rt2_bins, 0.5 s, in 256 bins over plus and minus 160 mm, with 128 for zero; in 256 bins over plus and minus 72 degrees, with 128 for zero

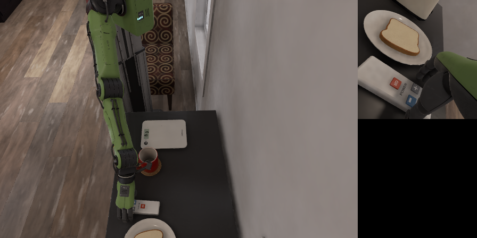R 603 -546 23, -2 -1 -100, 62 -78 0, 82, tips 15 -3 125, 21 94 125, 4 95 125, -13 96 122. Camera 953 -653 975, -42 46 -78, 73 68 0

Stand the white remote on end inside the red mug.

0 128 128 124 128 128 128 41 128 128 128 128 129 128 128 129 128 128 128 128
